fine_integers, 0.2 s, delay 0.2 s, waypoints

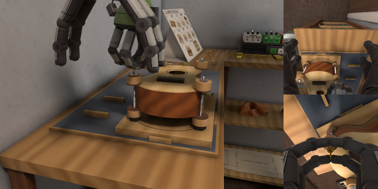R 506 208 156, 6 1 -100, -40 -92 -4, 0, tips 19 -8 129, 18 5 129, -18 6 129, -18 -7 130. L 478 396 220, 0 0 -100, 100 0 0, 126, tips 18 71 147, 18 -71 147, -18 -71 147, -18 71 147. Base. Camera 324 726 293, 28 -90 -34, -95 -30 0
50594,20849,15591,-30482,6407,-796,0,1869,-764,12921,1842,513,12909,-1842,626,12943,-1842,-713,12960,47816,39642,21973,-22212,-22156,2,12610,1814,7122,14697,1842,-7099,14701,-1842,-7110,14670,-1842,7057,14675,0,0,0

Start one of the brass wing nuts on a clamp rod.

50657,20840,15348,-30481,6407,-810,0,1862,-434,12732,1842,-78,12665,-1842,-55,12602,-1842,98,12514,47827,39623,21998,-22208,-22151,0,12554,1817,7019,14698,1842,-7090,14708,-1842,-7122,14678,-1842,6969,14684,9,6,1
